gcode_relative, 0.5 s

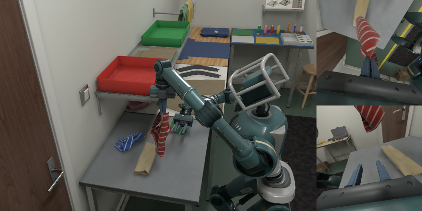R 430 -132 109, 8 97 -23, 100 -8 -1, 40. L 460 129 397, -3 20 -98, -99 -14 0, 2. Base. Camera 193 1219 1095, 22 -83 -51, -97 -24 -3

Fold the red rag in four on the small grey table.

T2 G91 G1 X0.0 Y0.0 Z0.0 A0.0 B0.0 C0.0 S0.7
M100 (base) -50.7 67.8 0.0
